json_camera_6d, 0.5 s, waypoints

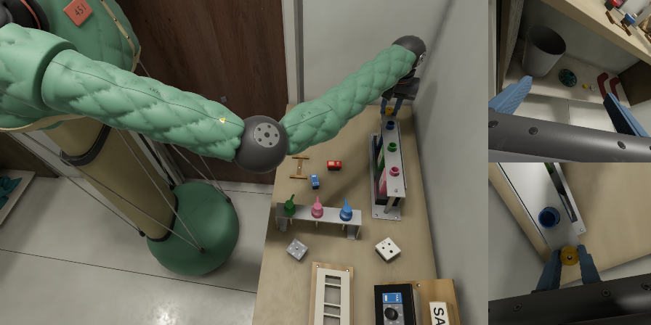R 459 -166 957, 16 58 80, -91 -23 35, 25. L -13 -120 1259, 81 58 -4, -43 55 -71, 110. Base. Camera 1693, -17 -57 -80
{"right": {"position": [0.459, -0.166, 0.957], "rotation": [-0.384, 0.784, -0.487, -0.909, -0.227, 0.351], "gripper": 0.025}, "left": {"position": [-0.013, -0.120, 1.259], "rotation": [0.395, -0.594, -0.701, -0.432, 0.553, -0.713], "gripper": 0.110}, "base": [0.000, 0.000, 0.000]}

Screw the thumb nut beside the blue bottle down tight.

{"right": {"position": [0.459, -0.167, 0.957], "rotation": [0.383, 0.710, -0.591, -0.909, 0.405, -0.102], "gripper": 0.038}, "left": {"position": [-0.013, -0.120, 1.259], "rotation": [0.395, -0.593, -0.701, -0.432, 0.554, -0.712], "gripper": 0.110}, "base": [0.000, 0.000, 0.000]}
